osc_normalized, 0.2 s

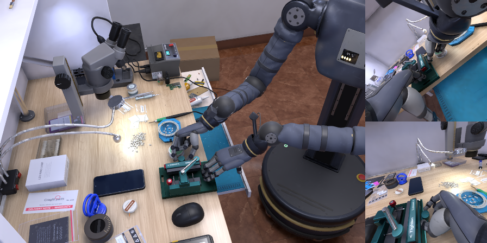R 611 -360 37, 69 21 -69, 30 -96 0, 12, tips 11 30 123, 17 69 126, 7 45 62, -10 43 56, -22 42 50. L 572 -229 17, 12 -13 -98, -65 74 -17, 96, tips 15 12 123, 21 -106 124, 4 -108 125, -13 -107 122, -28 -104 102. Camera 1154 74 923, -55 -43 -71, -57 82 -5

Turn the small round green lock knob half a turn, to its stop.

[-0.009, -0.001, -0.002, -0.013, 0.004, 0.065, 0.72, -0.003, -0.010, -0.002, 0.000, 0.000, 0.000, 0.000, 0.000, 0.000, 0.000, 0.000, 0.000, 0.000, 0.000, 0.000, 0.000, 0.000, 0.000, 0.000, 0.000, 0.000, -0.85, 0.000, 0.000, 0.000, 0.000, 0.000, 0.000, 0.000, 0.000, 0.000, 0.000, 0.000, 0.000, 0.000, 0.000, 0.000]
